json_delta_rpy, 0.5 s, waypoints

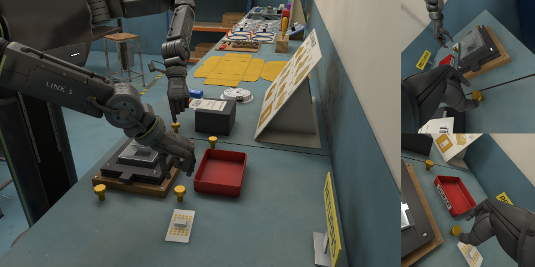R 612 -131 73, 0 0 -100, 74 67 0, 19, tips 12 17 104, 12 61 105, 6 37 55, -9 35 48, -18 35 44. L 426 134 60, -1 0 -100, -57 82 0, 21, tips 13 -16 105, 12 -62 106, 6 -36 58, -9 -34 50, -19 -34 45. Base. Camera 929 -600 473, -43 77 -47, 87 49 -1

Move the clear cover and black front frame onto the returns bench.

{"right": {"position": {"x": -139.0, "y": 68.8, "z": 33.5}, "rotation": {"roll": -0.4, "pitch": 0.3, "yaw": -27.8}, "grip": 0.25, "thumb": {"thumb_x": 1.0, "thumb_y": -1.3, "thumb_z": 1.0}, "index": {"index_x": 0.0, "index_y": 1.0, "index_z": 0.0}, "middle": {"middle_x": 0.0, "middle_y": -0.4, "middle_z": 7.5}, "ring": {"ring_x": 0.1, "ring_y": -1.1, "ring_z": 7.2}, "little": {"little_x": 0.8, "little_y": -1.4, "little_z": 5.6}}, "left": {"position": {"x": 9.3, "y": -5.0, "z": 56.9}, "rotation": {"roll": -0.1, "pitch": -0.1, "yaw": 24.3}, "grip": 0.27, "thumb": {"thumb_x": -0.4, "thumb_y": 0.6, "thumb_z": 0.0}, "index": {"index_x": 0.0, "index_y": -0.4, "index_z": 0.0}, "middle": {"middle_x": 0.0, "middle_y": 0.0, "middle_z": 4.0}, "ring": {"ring_x": 0.0, "ring_y": -0.1, "ring_z": 4.9}, "little": {"little_x": 0.6, "little_y": 1.2, "little_z": 4.9}}}
